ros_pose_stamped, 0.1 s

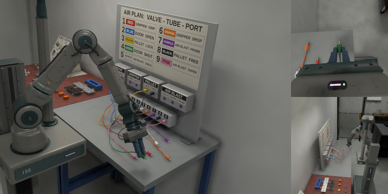R 377 380 930, 50 2 -86, 3 -100 0, 15. Base. Camera 1134 -387 1686, -65 65 -40, 68 73 8
pose: {position: {x: 0.3775, y: 0.3801, z: 0.9304}, orientation: {x: -0.965, y: -0.014, z: -0.261, w: 0.006}}
gripper: {position: 0.0147}
base: {forward: 0.0000, left: 0.0000, turn_left: 0.000}

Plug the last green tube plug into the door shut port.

pose: {position: {x: 0.3618, y: 0.3814, z: 0.9843}, orientation: {x: -0.964, y: -0.053, z: -0.258, w: 0.012}}
gripper: {position: 0.0003}
